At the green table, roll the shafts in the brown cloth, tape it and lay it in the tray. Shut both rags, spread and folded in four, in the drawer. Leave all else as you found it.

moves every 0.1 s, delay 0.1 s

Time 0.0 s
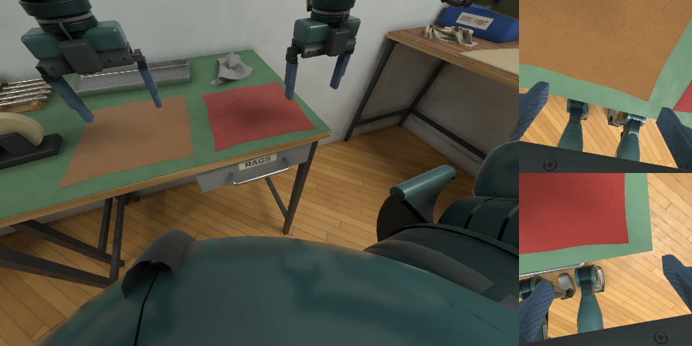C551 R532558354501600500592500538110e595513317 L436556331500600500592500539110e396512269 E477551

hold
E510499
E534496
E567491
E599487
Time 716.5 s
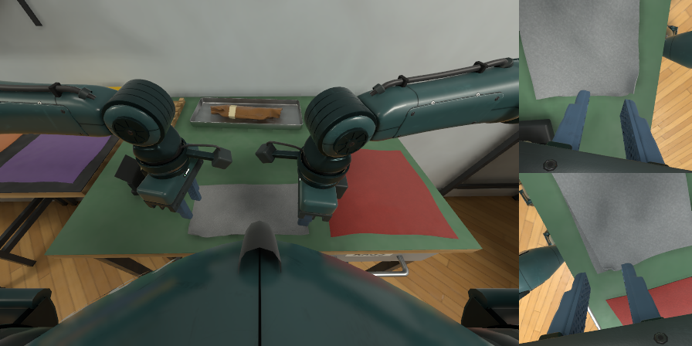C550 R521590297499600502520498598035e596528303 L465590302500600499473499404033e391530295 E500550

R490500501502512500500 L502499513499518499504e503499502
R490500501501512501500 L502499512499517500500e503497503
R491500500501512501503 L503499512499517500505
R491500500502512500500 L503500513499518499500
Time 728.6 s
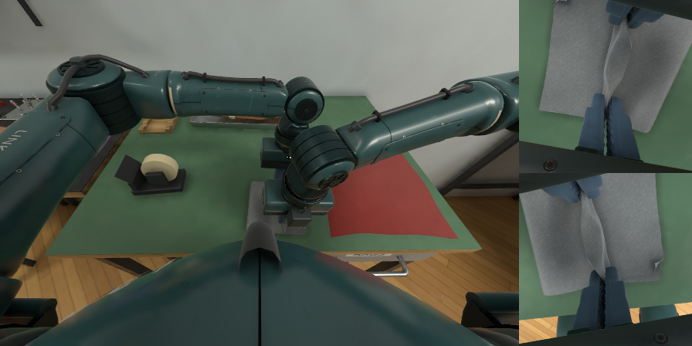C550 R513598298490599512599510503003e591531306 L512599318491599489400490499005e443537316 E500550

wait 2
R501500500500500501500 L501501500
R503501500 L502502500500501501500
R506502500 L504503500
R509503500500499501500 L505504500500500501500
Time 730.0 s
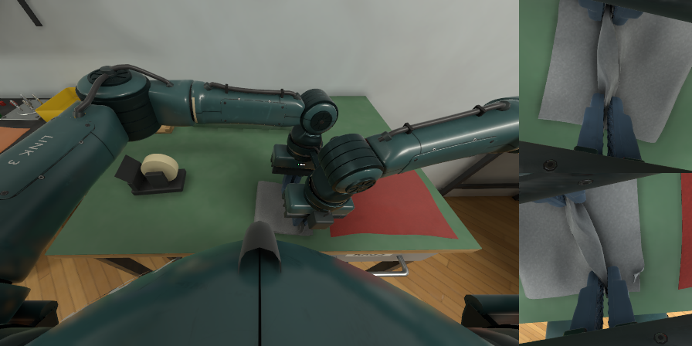C550 R523602298488599510599512504010e603535299 L518604318488599489401488499006e451540315 E500550

R503501501500500497500 L504501500500500496500
R502501501500501496506 L503501501500500496508
R502500500500501496500 L504500500500500496500
R503500500500500496505 L504500500500499496507
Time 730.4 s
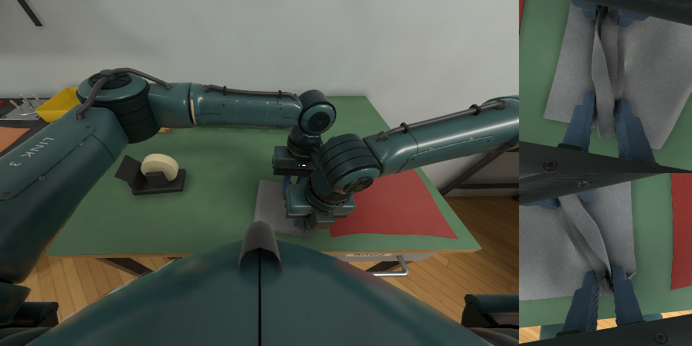C550 R524602298493599510600507503015e601534301 L520604318494599489400494499022e449541315 E500550

R503500500501500496500 L504500500500499496500e496497501
R502500500501500496500 L503500501500500496500e496497501
R501500500500500497500e495494503 L502500501501500497503e497500500
R501500500 L502500500
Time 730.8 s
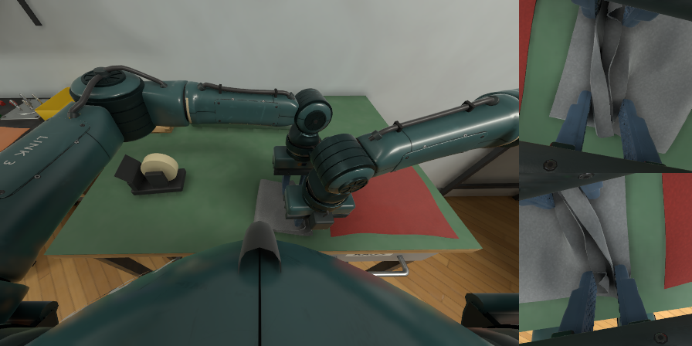C550 R525602298498599510600501503020e599532302 L521603318499599490400499498032e448540315 E500550

R501500500500501499500
hold
hold
hold
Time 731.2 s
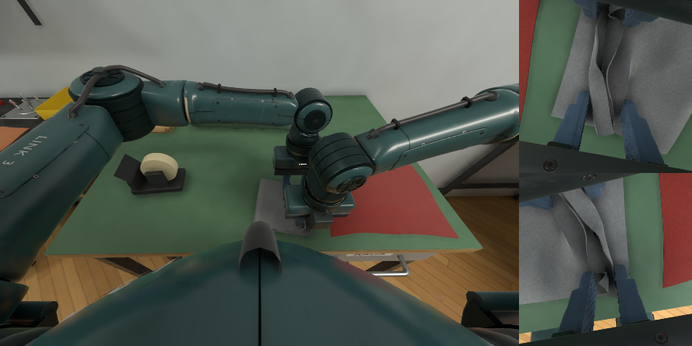C550 R526602298499599510600500502020e598531302 L522603318499599490400499498032e448540315 E500550

hold
R501500500500500499503 L502500500499500498500
R503500500500500497507 L505500500499500497500
R506500500500500495500 L508500500500499495500
R509501500500500493500 L512500500500499493500
R509501500500500495500 L512499500500499494500
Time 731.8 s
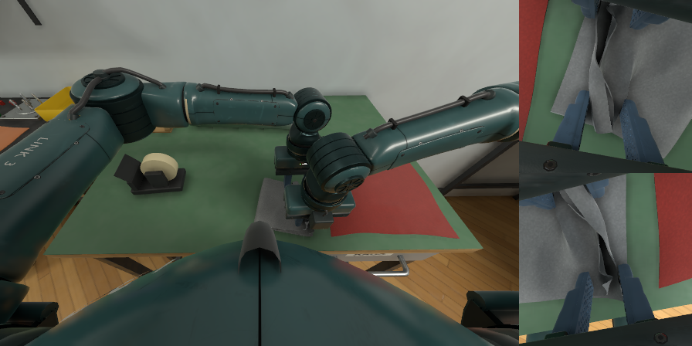C550 R527602298505599510600495502027e597530303 L524603318505599489400505498032e447542315 E500550

R510500500500500497500 L512500500
R511500499 L513500499500500499500
R511500499499500499503 L513500500500500499500
R510500500 L512499501
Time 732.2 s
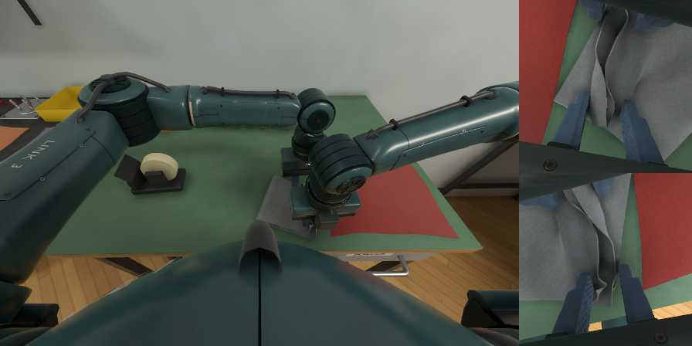C550 R532602298509599510600491502027e600530301 L530603318510599489400509497032e451543315 E500550

R509499500499501499500 L511499500500500499500
R508496500499500500500 L509496500500500500500
R506492500500500501500 L506492500500500501500
R503490499500500502500 L503489500500500502500
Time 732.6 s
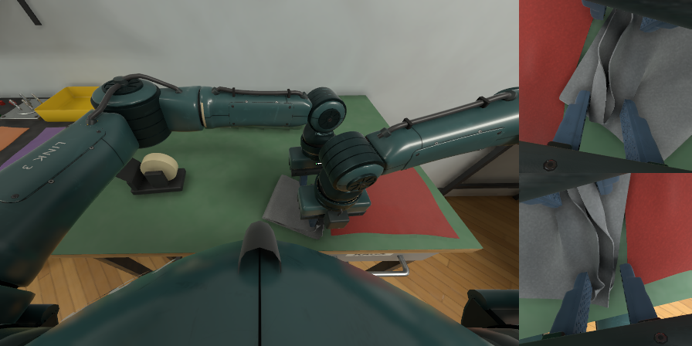C550 R536601298509599509600491502030e604530298 L534602318510599489401510497032e455542315 E500550

R501489499500500502500 L501488500500500502500
R500488500500500502500 L499488500500500502500
R500488500499500502500 L496489500500501502500
R499489500499499502500 L495489500500501502500
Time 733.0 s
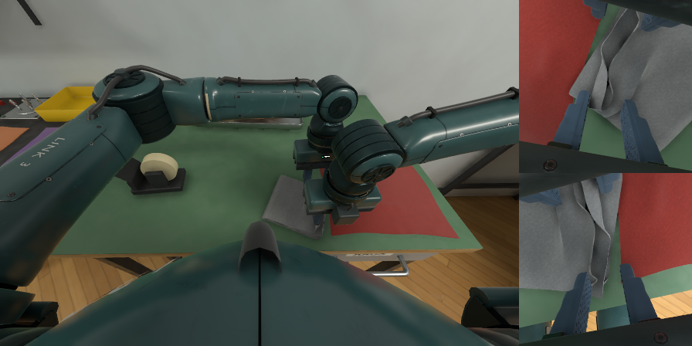C550 R536596298506599509600494502030e607528295 L534597318507599489400507497032e456539314 E500550

R498490500499500502500 L495489500500500503500
R498490500499500502500 L495489500e500489500
R498489500500500502500 L495489500500500502500
R498490500500500502500 L494490500500500502500
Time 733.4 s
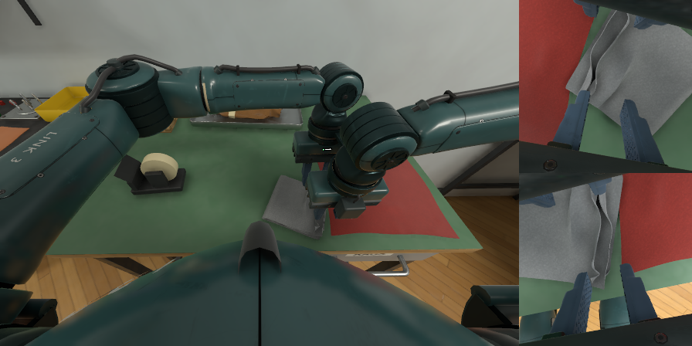C550 R535592298503600507600497502030e608526294 L532593318504599489400503497032e456536314 E500550

R499491500499500502500 L495491500500500502500
R499493500499500502500 L497492500500500502500
R500495500 L498495500
hold
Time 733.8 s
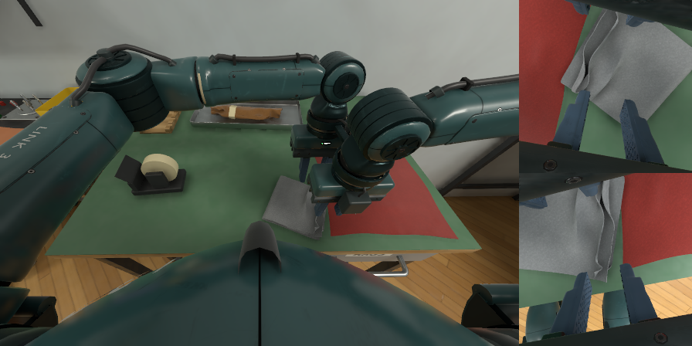C550 R535588298500600507600500502030e609525293 L530589318501599489400501497032e455534314 E500550

R500499500
hold
hold
R497501500500501500497 L499501501500502500497
R493502500500502500494 L498502502501503500494
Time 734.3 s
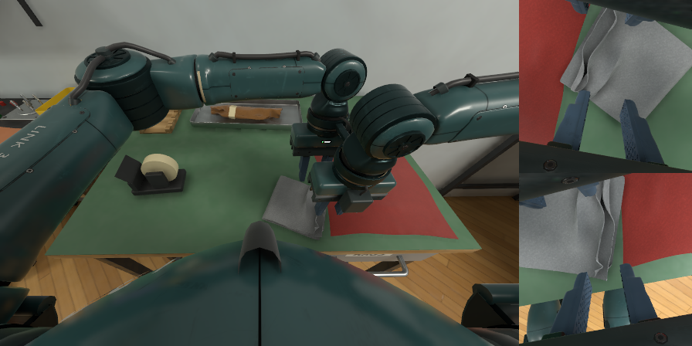C550 R535588298500600507600500502030e609525293 L530589318501599489400500498032e455534314 E500550

R488504501501505500500 L495504503501505500500
R483506501501507499496 L494506504502507499495
R480507501501508499500e475497518 L493507505502508499500
R480507501501509499495e474497517 L493507506502509499494
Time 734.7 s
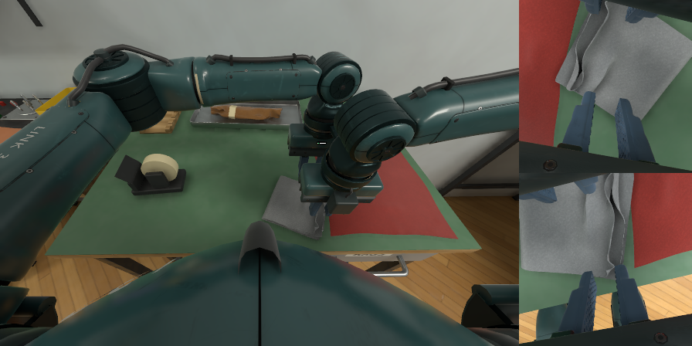C550 R529590298502600508600499494020e600525299 L528591320501600491400501506021e453535315 E500550

R480507501500509500500e475497514 L494507505502509500500
R481509501500509500494e476500513 L495508504502509500494
R484512502501510500500e479505512 L497512504501510499500
R488516502501511500497 L499516504501510499500
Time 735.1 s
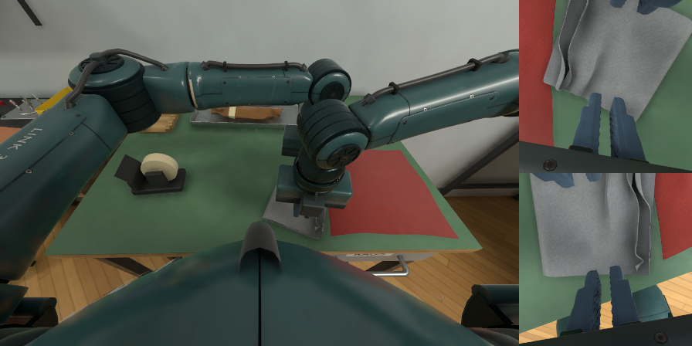C550 R520593299504600508598498480009e590524306 L526594322500600494402502520009e451537315 E500550

R492518501500511500500 L502519502501510500500
R495518501500509500495 L504518500500510500491
R497514502500507500500 L504513499500508500500
R498509501500505500500 L502509499500505500500
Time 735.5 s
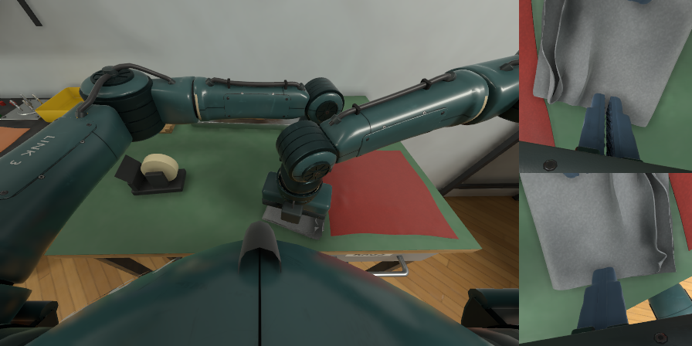C550 R517601299505600507594498466000e586529308 L526602322500600494406502535000e453541315 E500550

L501504500
R500501500
hold
hold
L500501500
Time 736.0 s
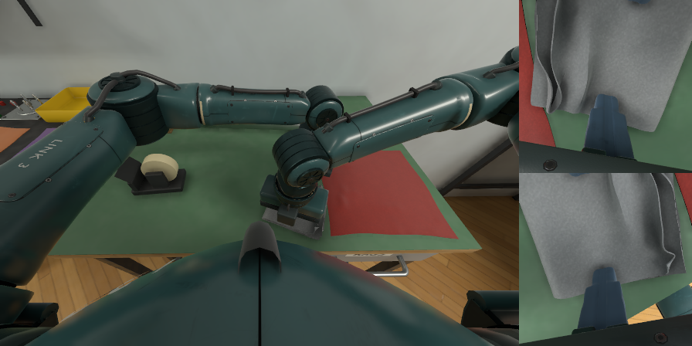C550 R517602300505600507593498463000e585530309 L527603322500600494407502537000e453542315 E500550

R500501500
R500502500 L500502500
R500502500 L500502500
R500502500 L500503500
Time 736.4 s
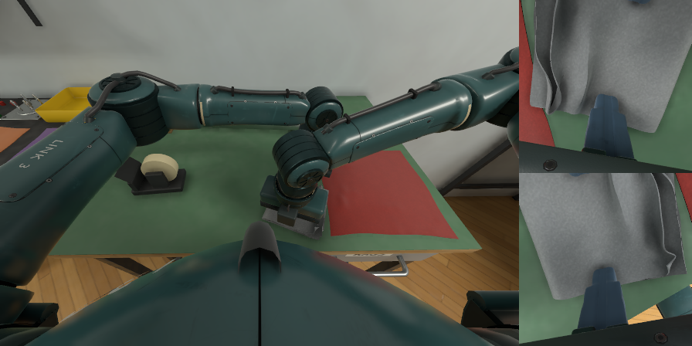C550 R517603299505600507593498463000e585530309 L527604322500600494407502537000e453542315 E500550

R500502500 L500503499
R500502500
hold
hold
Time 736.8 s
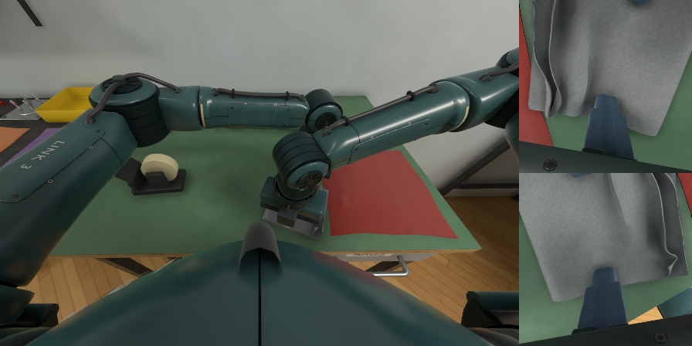C550 R517604299505600507593498463000e585530309 L527605322500600494407502537000e453543315 E500550

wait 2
L500501500
R500501500 L500502500
R500502501 L500502500
R500503500 L500502500
R501502500 L500503500
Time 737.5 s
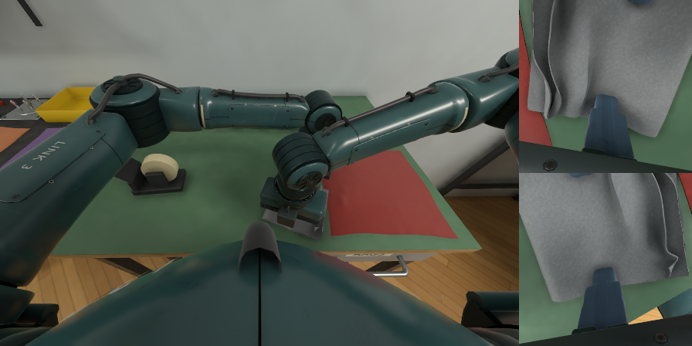C550 R517604300505600507593498463000e585531309 L527605322500600494407502537000e453543315 E500550

R501502500 L500503500
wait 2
R500502500500499500500 L499503500
R499502500500498500500 L497502500500498500500
R498502499500496500500 L494502500500496500500
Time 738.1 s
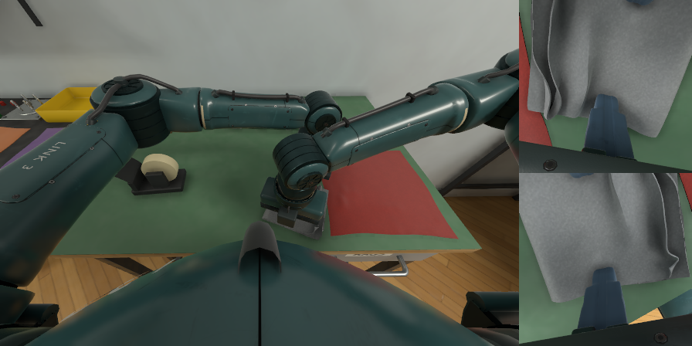C549 R517604300505600508593498464000e585531309 L527605322500600495407502537000e453543315 E500550

R496502498500494500500 L490502501500493500500
R494502498500492500500 L487502501500492500500
R493502498499491500500 L485502501499491500500
R493502497499491500500 L485502500499491501500
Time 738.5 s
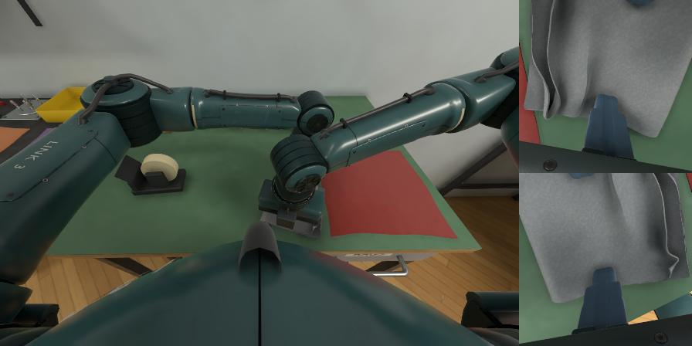C549 R515604299504600508596498473000e583531310 L523605322501600495404502528000e447543316 E500550

R493502497500491500500 L485502500500490501500
R493502498500491500500 L485502500500490500500
R493502498500490500500 L485502501500491500500
R493502498500490500500 L486502500500491500500
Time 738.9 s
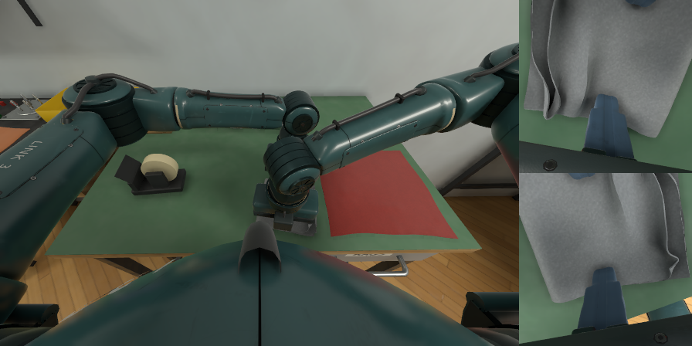C549 R512604298503600509599498486000e580531311 L516605322502600495401502514000e441543316 E500550

R494502498499491500500 L486502500500491501500
R495502498499493500500 L488502500499493501500
R496502499500495500500 L491502500499495500500
R498502499500497501500 L494502500500497500500
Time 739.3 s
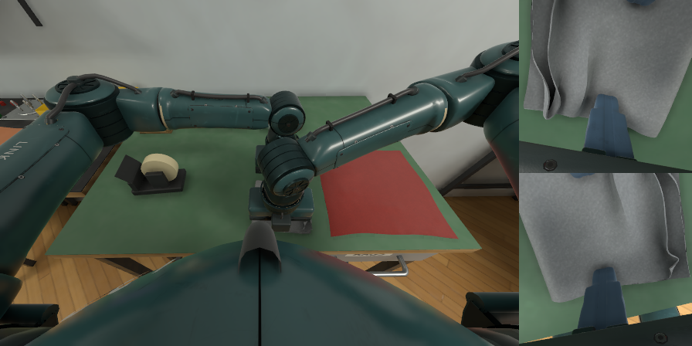C549 R510604298503600509600498498000e579531311 L512605322502600495400502503000e436543315 E500550

hold
R500502500
hold
hold
R500502500500500499510 L500502500500499500510
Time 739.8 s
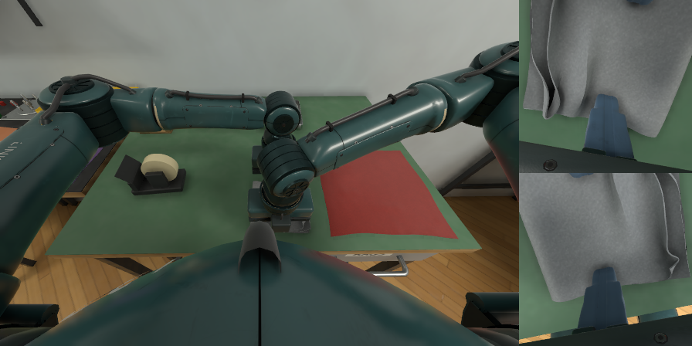C549 R510604298502600509600498499000e579531311 L511605322502600495400502501000e436543315 E500550

R501502500500500499507 L501502500500499500507
R502502500500500500511 L502502500499500500513
R505502500 L504502500
R506502500500500500517 L506502500500500500520
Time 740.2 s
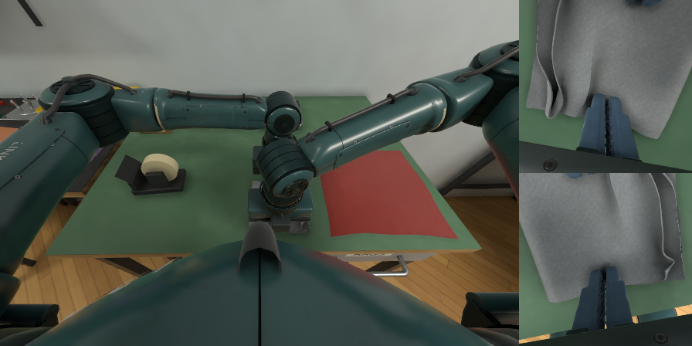C549 R510604298502600509600498499012e580531311 L511605322502600495400502501009e437543315 E500550

R506502500 L506502500
R507502500500500500513 L506502500500500500514
R507502500 L506502500
R507502500500500500513 L506502500500500500513
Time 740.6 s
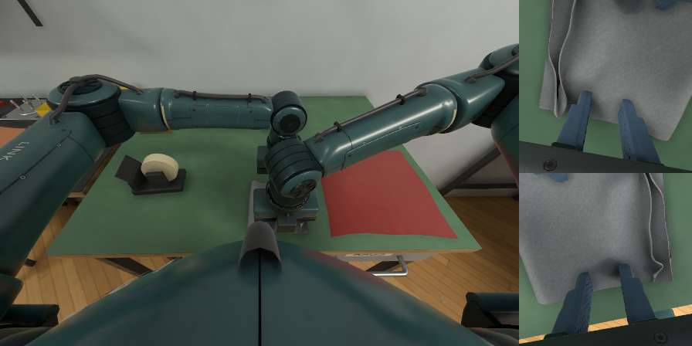C549 R513604298502600509600498499035e583531310 L514605322502600495400502501035e439543316 E500550

R507502500 L506502500
R507502500499500499513 L506503501500500500513
R507502500 L507503501
R507502500500500500512 L506502500500500500513
